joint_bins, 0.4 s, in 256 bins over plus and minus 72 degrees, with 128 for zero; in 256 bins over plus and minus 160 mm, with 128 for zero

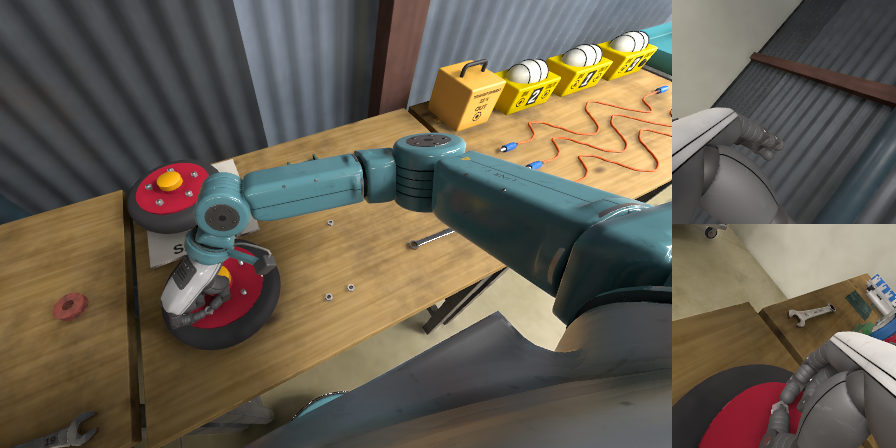R joints 73 10 -86 91 83 -56 -30, 375 99 55, 0 0 -100, -25 97 0, 1, tips 18 35 106, 18 59 108, 7 43 73. L joints 32 99 21 133 34 -80 145, 434 439 631, 100 -9 2, -8 -96 -26, 96, tips 15 12 123, 21 -106 124, 4 -106 125. Torso joints 308. Base. Head -25 54. Camera 135 -31 534, 53 -25 -81, -42 -91 0

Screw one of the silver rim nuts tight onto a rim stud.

120 134 128 152 69 124 217 0 129 129 127 129 127 127 128 128 127 128 128 128 128 128 128 128 255 128 128 128 128 128 128 128 128 128 128 128 128 128 128 128
